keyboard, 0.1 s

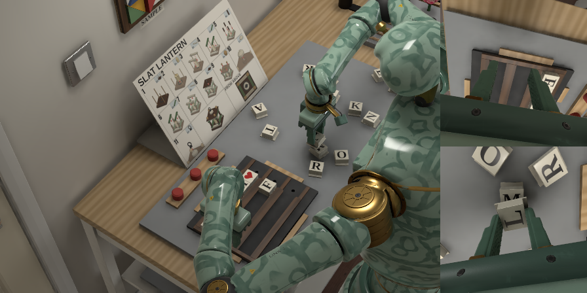R 190 1379 1193, 1 100 2, -62 2 -79, 33. L -54 1336 847, 0 100 1, -81 0 59, 44. Base. Camera 1457, -4 76 64, 100 5 0

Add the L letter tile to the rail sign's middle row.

R> a12 s12 q11 x10
